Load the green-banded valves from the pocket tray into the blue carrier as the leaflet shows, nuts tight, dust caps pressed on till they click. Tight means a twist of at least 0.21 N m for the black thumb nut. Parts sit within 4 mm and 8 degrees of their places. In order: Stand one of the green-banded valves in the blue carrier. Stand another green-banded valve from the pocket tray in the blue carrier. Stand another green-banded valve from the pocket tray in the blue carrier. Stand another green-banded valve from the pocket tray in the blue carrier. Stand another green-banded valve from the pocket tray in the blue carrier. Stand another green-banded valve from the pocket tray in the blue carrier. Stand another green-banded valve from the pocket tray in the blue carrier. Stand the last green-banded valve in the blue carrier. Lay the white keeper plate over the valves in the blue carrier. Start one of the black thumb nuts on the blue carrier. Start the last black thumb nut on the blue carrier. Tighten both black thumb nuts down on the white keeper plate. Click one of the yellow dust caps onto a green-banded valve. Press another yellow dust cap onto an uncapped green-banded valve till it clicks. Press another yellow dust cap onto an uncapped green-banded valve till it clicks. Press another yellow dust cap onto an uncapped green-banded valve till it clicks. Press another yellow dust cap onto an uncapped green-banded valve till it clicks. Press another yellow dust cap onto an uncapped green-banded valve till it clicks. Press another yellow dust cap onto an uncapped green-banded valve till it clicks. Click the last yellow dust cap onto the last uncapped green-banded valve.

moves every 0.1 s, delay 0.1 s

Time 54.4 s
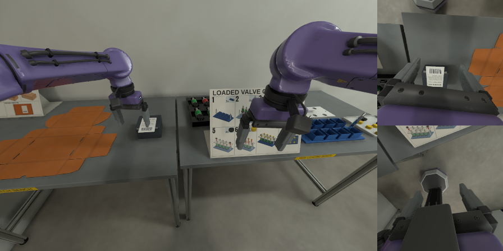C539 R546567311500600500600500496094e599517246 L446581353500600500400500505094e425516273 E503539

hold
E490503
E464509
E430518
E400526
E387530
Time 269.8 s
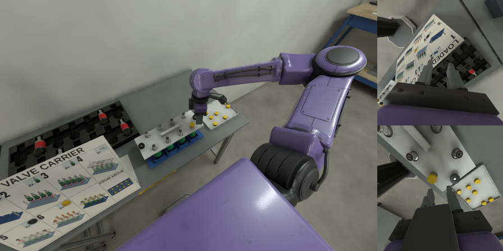C556 R516627348502600494497506600033e594555325 L355587262500600500408500539036e377554184 E467556

R564524556497483500500
R560530558500480501500
R558535560502479501500
R556537561504479501500
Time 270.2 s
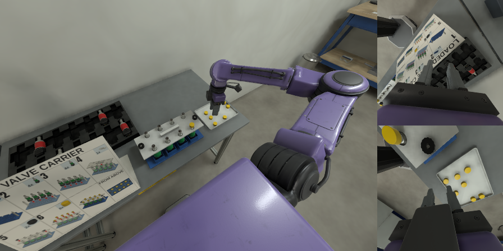C556 R536634365502600491479510597033e601565320 L355587261500600500408500539036e377554183 E467556

R555539563505479502500
R552538563506480502500
R549537562506481502500e483499516
R542531554506483502500e481499517
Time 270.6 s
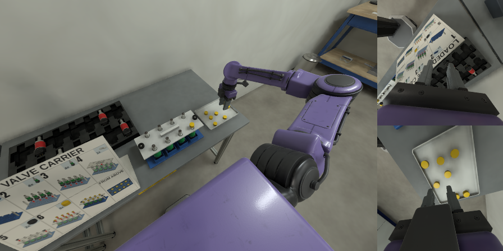C556 R553646385501600495458505591033e597564324 L355587261500600500408500539036e377554184 E467556

R533525542505487501500e482502516
R522516529504491501500
R512509516
hold
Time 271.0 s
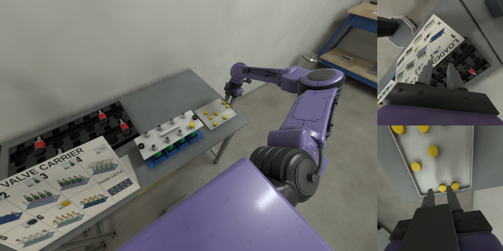C556 R563654398500600499446501584033e592565328 L355587261500600500408500539036e377554183 E467556

hold
hold
hold
R500507500501500500495
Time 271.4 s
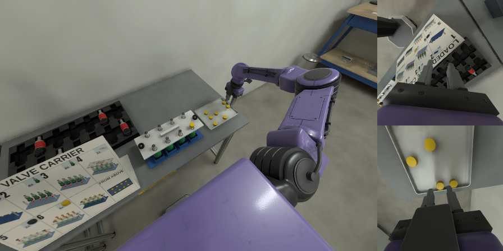C556 R564655399500600500445500583033e592565328 L355587261500600500408500539036e377554184 E467556

R500514500
R500519499
R500519500
R500515500
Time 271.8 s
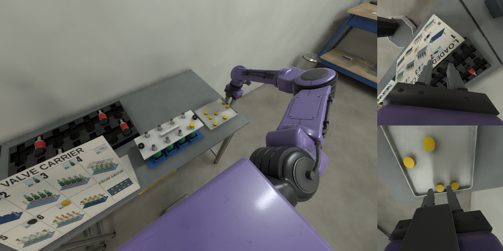C556 R564659399500600500445500583033e591566329 L355587261500600500408500539036e377554184 E467556

R500512500
hold
hold
hold
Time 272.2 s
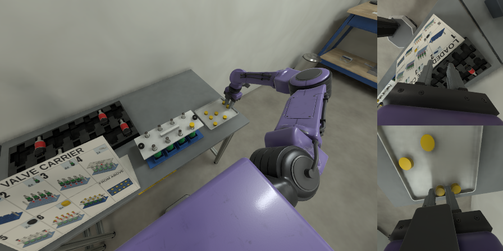C556 R564663399500600500445499583028e589566330 L355587261500600500408500539036e377554184 E467556

hold
R500500500500500500472
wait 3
R501499498
R501497494
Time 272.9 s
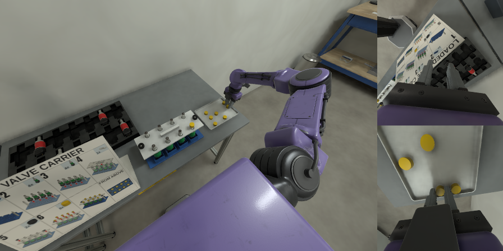C556 R564663399500600500445499583022e589566330 L355587261500600500408500539036e377554184 E467556

R502497490
R501500488
R501502489
R501503493
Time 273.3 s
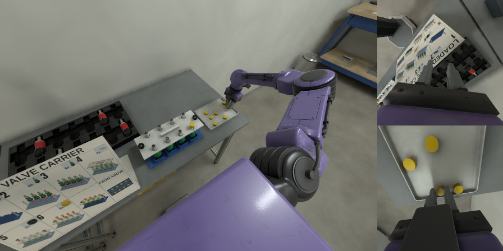C556 R564662396500600501445499583022e593567328 L355587261500600500408500539036e377554184 E467556

R500501497500500500514
R500501499500500500508
hold
hold
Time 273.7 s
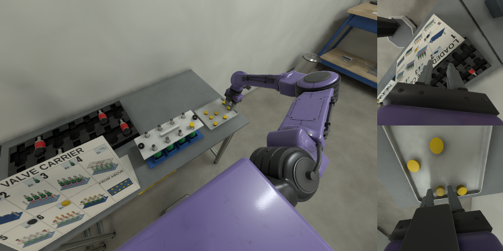C556 R564663395500600501445499583030e593567327 L355587261500600500408500539036e377554184 E467556

hold
hold
R500504500
R500507501
R500507501
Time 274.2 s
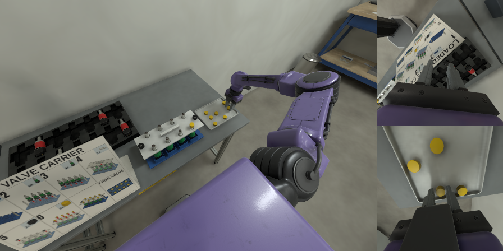C556 R564664395500600501445499583030e593567328 L355587261500600500408500539036e377554184 E467556

R500504501500500500470
hold
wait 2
R499498499
R499490499
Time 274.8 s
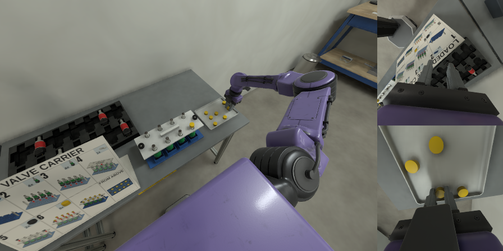C556 R564665395500600500445499583023e592567328 L355587261500600500408500539036e377554184 E467556

R495480497500499499500
R482473489499496499500
R466469479499494498500
R450467471498492498500e503493497
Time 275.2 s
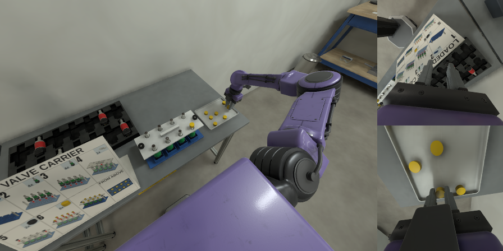C556 R561659394500600500443500582023e595565326 L355587261500600500408500539036e377554184 E467556

R441464467498491497500
R436462466497490497500
R435460465497489498500
R434460466497487499500
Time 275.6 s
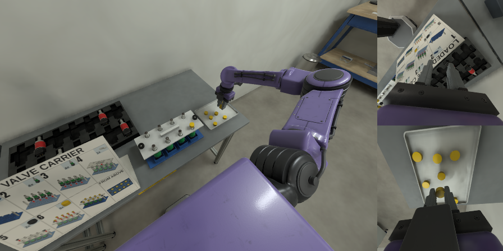C556 R543647384504600499435503576023e593561327 L355587261500600500408500539036e377554184 E467556

R434460466498485500500
R433460466499481501500e473473511
R433460466499479502500e470474511
R432462466500476502500e468475510
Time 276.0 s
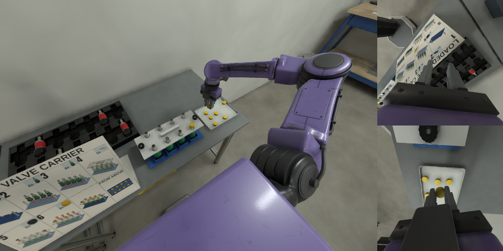C556 R522634373504600499423504564023e585552330 L355587261500600500408500539036e377554184 E467556

R432464466500475503500e464475510
R436469467501476503500e464477508
R443474471501478503500e467482507
R458486478500483503500
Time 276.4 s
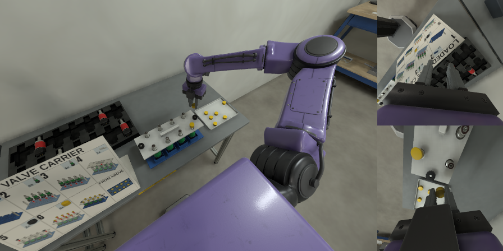C556 R501623363502600500409502541023e574544333 L355587261500600500408500539036e377554184 E467556

R473496485500488502500
R487502492
hold
hold
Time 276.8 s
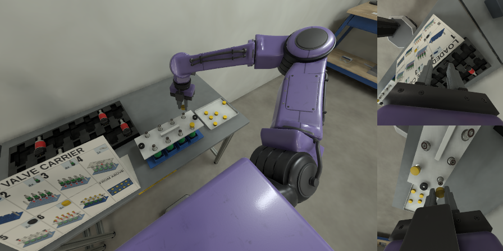C556 R492621358500600501404500529023e569543334 L355587261500600500408500539036e377554184 E467556

hold
hold
R500508500
R501517501
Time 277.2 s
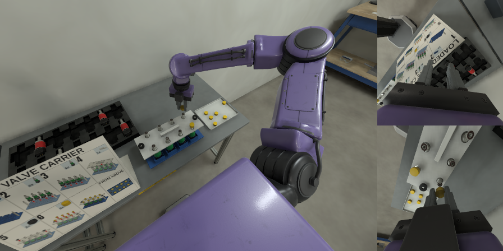C556 R492621358500600501404500529023e569543334 L355587261500600500408500539036e377554184 E467556

R501524501
R501526501
R500523500
R500519500
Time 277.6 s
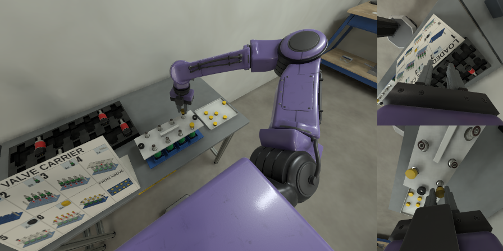C556 R492629358500600500404500529023e568546335 L355587261500600500408500539036e377554183 E467556

R500515499
R501513500
hold
hold
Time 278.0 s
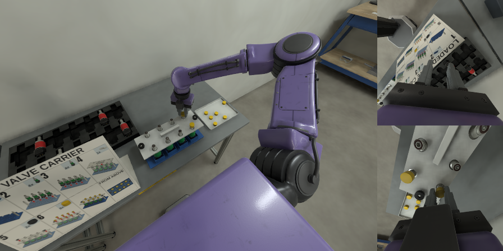C556 R492633358500600501404500529023e567547336 L355587261500600500408500539036e377554184 E467556

hold
hold
R500501500
R500498500
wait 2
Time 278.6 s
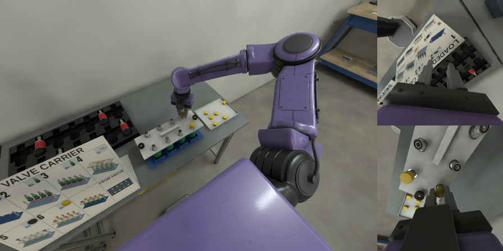C556 R492633358500600500404500529023e567547336 L355587261500600500408500539036e377554184 E467556

hold
hold
R500498500500500500514
R500498500500500500510
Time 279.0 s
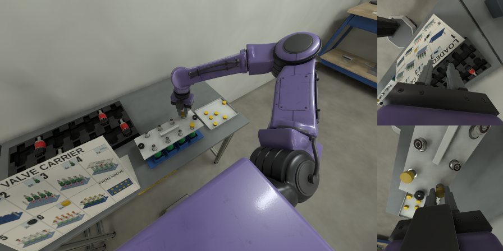C556 R492633358500600500404500529037e567547336 L355587261500600500408500539036e377554184 E467556

hold
hold
R501496501500501500500
R502489503499504500500
R506484511497512498500
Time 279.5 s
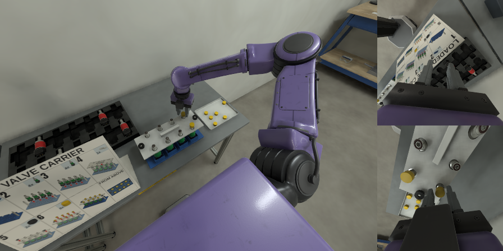C556 R492632358500600501404500529033e567546336 L355587261500600500408500539036e377554183 E467556

R513485522494523495500e495495499
R521490534492535490500e487496502
R530498543492545487500
R537507544493552485500
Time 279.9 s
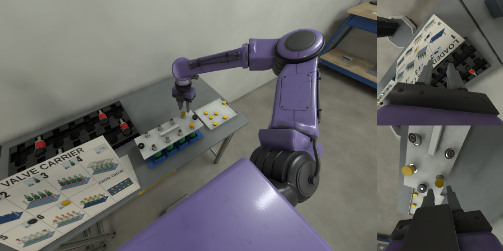C556 R497628365505600494415508553033e565545336 L355587262500600500408500539036e377554184 E467556

R544516540497556485500
R550523531502558487500
R555529522507559490500e515504498
R561533513510559493500
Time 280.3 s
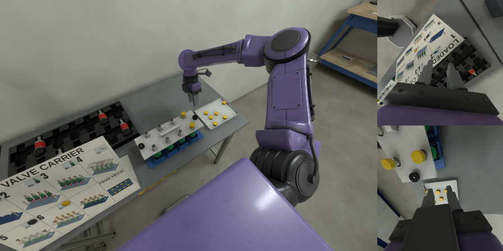C556 R511633377514598484464520591033e563545336 L355587261500600500408500539036e377554183 E467556

R566536506512559497500
R570537501513558499500
R572536496513557502500e560508476
R569533493512553503500
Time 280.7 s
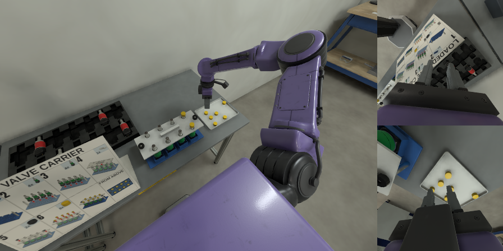C556 R532644380509599490529508595033e577546332 L355587261500600500408500539036e377554183 E467556

R562529491510547504500
R549523491508539504500
R536516493505530503500
R522509495503520501500
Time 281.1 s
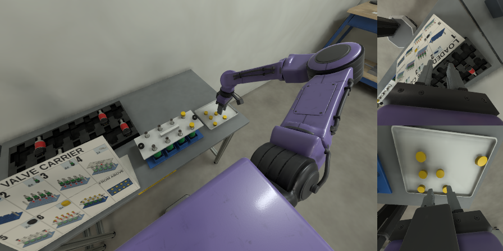C556 R551653378501600499572501569033e592548324 L355587261500600500408500539036e377554184 E467556

R511504498501511500500
hold
hold
hold
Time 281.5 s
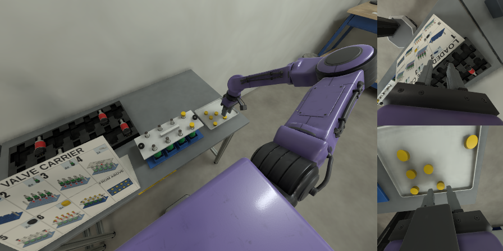C556 R555655377500600500581500558033e593548323 L355587261500600500408500539036e377554184 E467556

R500508500e501507502
R500516500e501512504
R500522500e499515507
R500523501e498514507
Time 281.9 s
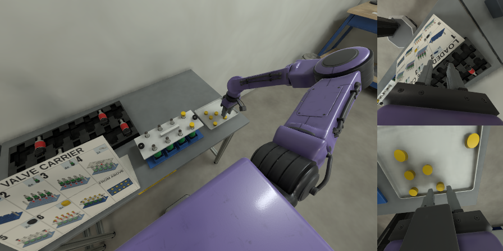C556 R555658377500600500581500559033e593550324 L355587261500600500408500539036e377554184 E467556

R500520500e498512506
R501516500
R500510500
R500505500500500500467
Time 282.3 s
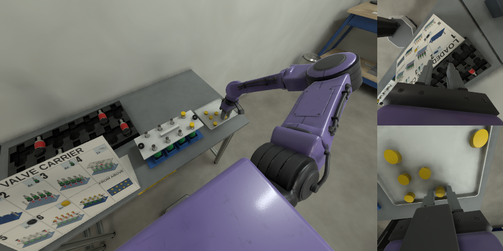C556 R555664377500600500581500559033e592554326 L355587261500600500408500539036e377554184 E467556

hold
R500500500
hold
R500498500
R499489499500499500500
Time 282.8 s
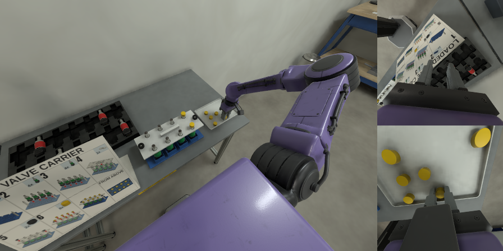C556 R555665377500600500581500559023e592554326 L355587261500600500408500539036e377554184 E467556

R496479497500498500500
R483469489499494499500
R468462480497490499500e494475495
R455457472496487498500e488471497
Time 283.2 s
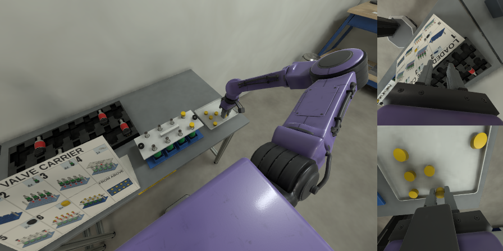C556 R551657375500600499578500563023e591548324 L355587261500600500408500539036e377554184 E467556

R447454467495485498500e484471498
R444452464494484498500e480469498
R443451461494484499500e478470498
R442451460494483500500e477472498
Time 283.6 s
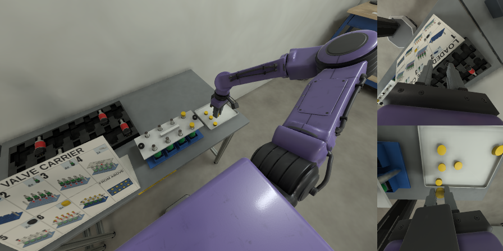C556 R534642364503600495567502575023e586539323 L355587261500600500408500539036e377554184 E467556

R442453459496481500500e476473498
R440457458497479501500e475476498
R439461456499477502500e473478498
R437468454502476503500e471479499
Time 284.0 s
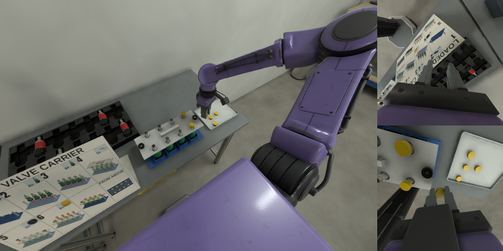C556 R515627351504600493549504587023e578530322 L355587261500600500408500539036e377554184 E467556

R437474453504475504500
R440481455505476505500
R446488459504478504500
R459497470503483504500
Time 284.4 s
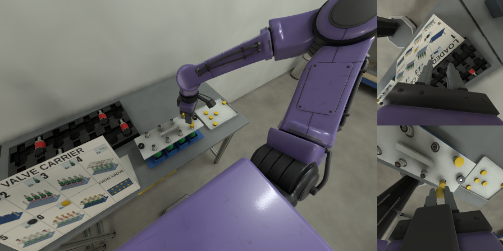C556 R496620337502600499524501597023e567524322 L355587261500600500408500539036e377554184 E467556

R473504480502488502500
R486506490e490503505
R494504496500497501500e497504504
Re501504503
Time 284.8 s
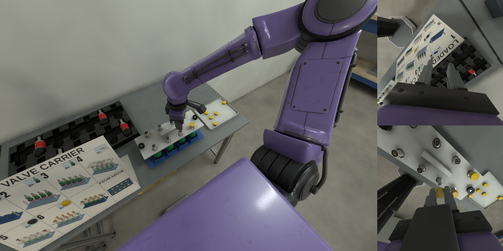C556 R490621332501600501514499599023e561523323 L355587261500600500408500539036e377554184 E467556

hold
hold
hold
R499508500
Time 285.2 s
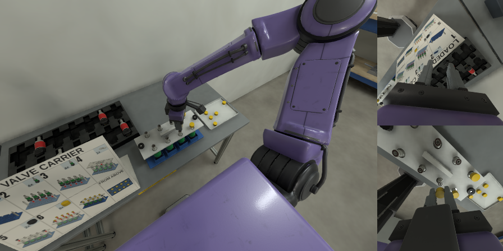C556 R489621332500600500514500599023e561523323 L355587261500600500408500539036e377554184 E467556

R499517501
R500525501
R499526501
R500523500
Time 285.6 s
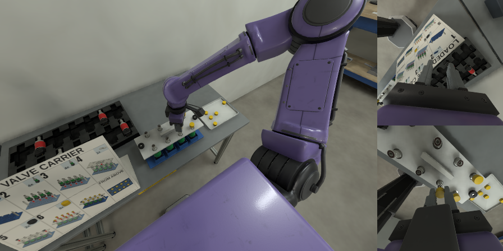C556 R489627332500600500514500599023e558525325 L355587261500600500408500539036e377554184 E467556

R500519500
R500516500
R500513500
R500509500
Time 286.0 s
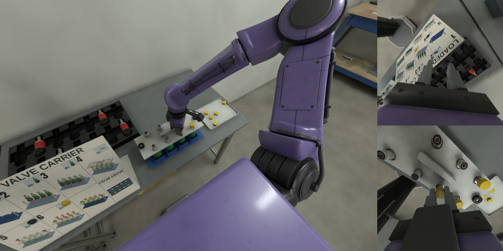C556 R489633332500600500514500599023e555526327 L355587261500600500408500539036e377554184 E467556

hold
hold
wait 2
R500501500
R500499500
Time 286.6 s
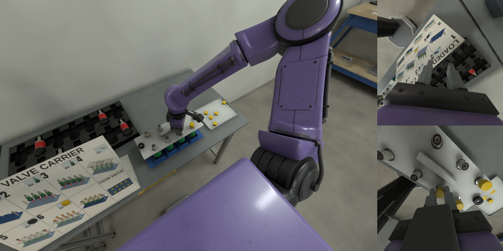C556 R489633332500600501514499599023e554526327 L355587262500600500408500539036e377554184 E467556

R500498500
hold
hold
hold
R500498500500500500514
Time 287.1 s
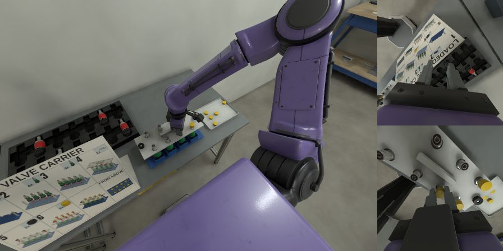C556 R489633332500600500514500599023e555526327 L355587261500600500408500539036e377554184 E467556

R500498500500500500510
hold
hold
R502496501
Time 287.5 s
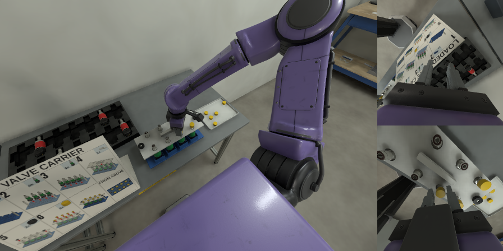C556 R489633332500600500514500599033e555526327 L355587261500600500408500539036e377554184 E467556

R505487504e515500498
R515479514500498500500
R529476528500494500500
R542479542499489500500
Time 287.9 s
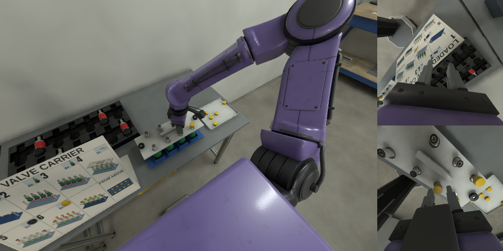C556 R493627336500600500512500599033e563526326 L355587261500600500408500539036e378554184 E467556

R552486552499484500500e560525496
R556495558499482500500e557532497
R557505560500481500500e550537498
R557513559500481499500e541538499
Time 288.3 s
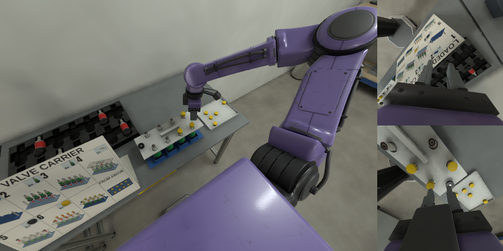C556 R509624353499600499494501600033e581536324 L355587261500600500408500539036e377554184 E467556

R556519558501482499500e533538500
R555524558501483499500e525536501
R555528558501484499500e517533503
R554532558501485499500e509529505
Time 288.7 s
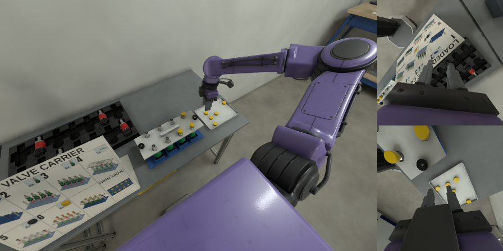C556 R526631371499600499475501597033e590548325 L355587261500600500408500539036e377554184 E467556

R553534558501486499500e502525508
R552536557501487499500
R551537556501488499500
R549537554502488499500
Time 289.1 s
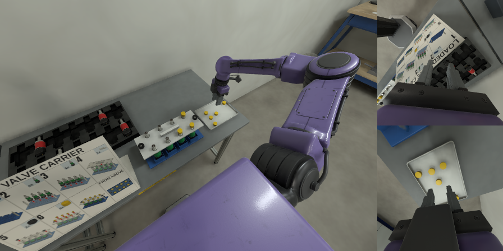C556 R543642390500600498460501592033e589555328 L355587261500600500408500539036e377554184 E467556

R546536552502488500500
R539532545502490500500
R530525535502492500500
R520517524502495500500
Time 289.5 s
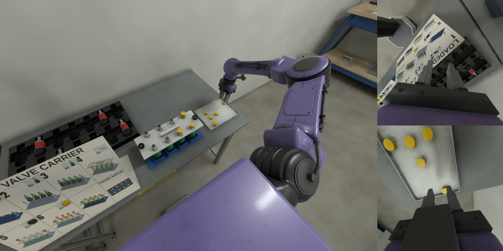C556 R556653404500600499450501587033e582561334 L355587261500600500408500539036e377554183 E467556

hold
hold
R500501502501499500500
hold
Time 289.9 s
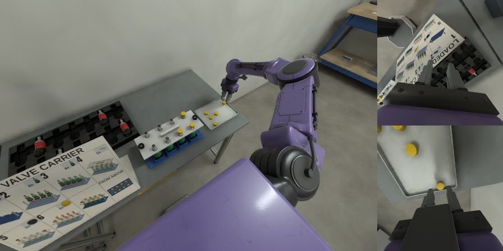C556 R559655408500600500448500585033e580563335 L355587261500600500408500539036e377554184 E467556

hold
hold
R501507500500500500495
R501513499
R501518499
